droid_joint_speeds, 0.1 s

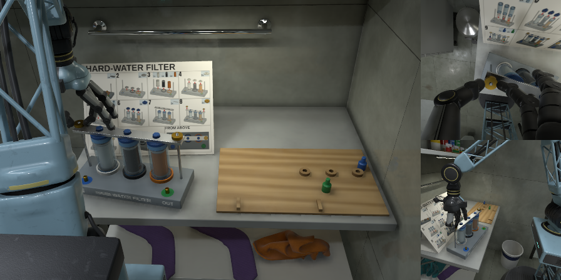R joints -16 23 3 107 -1 49 104, 642 199 203, 0 0 -100, 11 -99 0, 24, tips 0 -25 175, 30 94 176, 0 22 178, -30 95 176. Torso joints 466. Base. Camera -258 -244 780, 81 7 -58, 6 -100 -3

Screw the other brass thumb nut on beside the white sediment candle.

[-0.27, 0.01, -0.33, 0.01, 0.17, -0.02, 1.59, 0.94, 0.000, 0.000, 0.000, 0.000, 0.000, 0.000, 0.000, 0.000, 0.000, 0.000, 0.000, 0.000, 0.003, 0.000, 0.000, 0.00]
